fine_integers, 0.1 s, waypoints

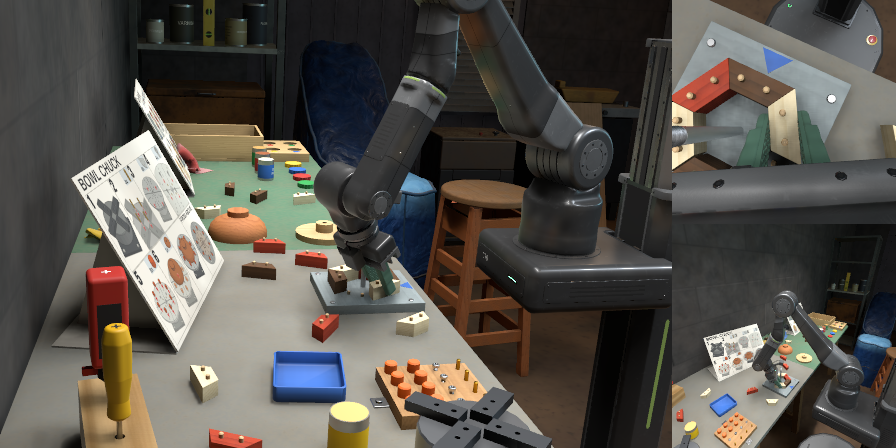R 416 38 38, -43 -25 -87, -50 87 0, 25. Base. Camera 790 1278 527, -21 -94 -28, -98 21 5
41589,3801,3784,6823,-25388,1819,2500,0,0,0

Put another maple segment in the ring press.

41582,3826,3692,6739,-25406,1807,3700,-34,-23,-2
